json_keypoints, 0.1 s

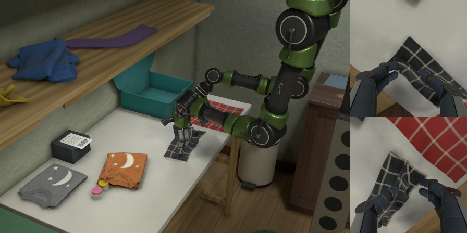R 532 -101 62, 0 0 -100, -71 -71 0, 41, tips 0 -30 146, 12 29 147, -12 29 147. L 525 81 59, 0 0 -100, 73 -69 0, 41, tips 0 30 146, 12 -29 147, -12 -29 147. Base. Camera -133 1438 1040, 39 -78 -49, -89 -46 3
{"right": {"points": [531.2, -100.8, 181.5, 553.3, -79.1, 61.6, 509.8, -122.4, 61.4], "thumb": [0.0, -29.6, 145.8], "index": [11.5, 29.0, 146.8], "middle": [-11.5, 28.8, 146.9]}, "left": {"points": [525.0, 80.5, 179.4, 547.2, 59.5, 59.3, 502.5, 101.7, 59.4], "thumb": [0.0, 29.8, 145.7], "index": [11.5, -28.7, 146.6], "middle": [-11.5, -28.8, 146.8]}, "base": [0.0, 0.0, 0.000]}

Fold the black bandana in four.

{"right": {"points": [531.0, -100.9, 181.8, 553.2, -79.1, 61.9, 509.6, -122.5, 61.7], "thumb": [0.0, -29.7, 145.8], "index": [11.5, 29.1, 146.8], "middle": [-11.5, 29.0, 146.8]}, "left": {"points": [524.9, 80.4, 179.5, 547.1, 59.5, 59.5, 502.5, 101.6, 59.6], "thumb": [0.0, 29.6, 145.6], "index": [11.5, -28.7, 146.5], "middle": [-11.5, -29.0, 146.7]}, "base": [0.0, 0.1, 0.000]}
